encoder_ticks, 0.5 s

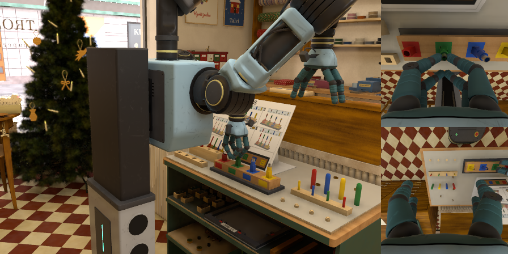R joints -8 134 27 111 -44 87 124, 388 -271 356, 0 0 -100, 0 100 0, 112, tips 19 -66 131, 19 66 131, -19 66 131, -19 -66 131. L joints 103 23 -114 111 -86 68 -4, 382 36 98, 1 0 -100, 0 -100 0, 6, tips 18 10 130, 19 -12 130, -19 -7 129, -19 7 129. Torso joints 691. Base. Camera -483 -801 481, 60 77 -23, 79 -61 1
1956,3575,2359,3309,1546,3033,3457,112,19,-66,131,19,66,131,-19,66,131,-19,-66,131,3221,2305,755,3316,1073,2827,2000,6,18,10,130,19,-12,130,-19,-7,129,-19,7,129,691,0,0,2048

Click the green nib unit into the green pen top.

1947,3580,2362,3299,1548,3034,3452,112,19,-66,131,19,66,131,-19,66,131,-19,-66,131,3207,2301,747,3302,1070,2820,1991,0,18,7,129,19,-6,129,-19,-4,128,-19,4,128,690,0,0,2048
